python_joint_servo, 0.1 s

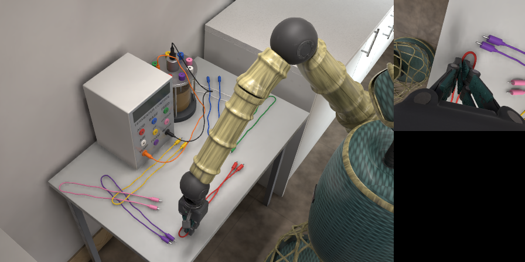R joints 145 -14 40 111 -20 -32 162, 553 188 34, 1 5 -100, 97 -26 0, 4. Torso joints 459. Base. Camera 357 805 1283, 19 -62 -76, -95 -31 2
arm.servo_j([2.527, -0.241, 0.691, 1.945, -0.357, -0.563, 2.829])
arm.gripper.move(0.004)
torso.move(0.459)
base.move(0.000, 0.000, 0.000)

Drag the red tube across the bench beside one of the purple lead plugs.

arm.servo_j([2.517, -0.246, 0.698, 1.935, -0.372, -0.566, 2.847])
arm.gripper.move(0.024)
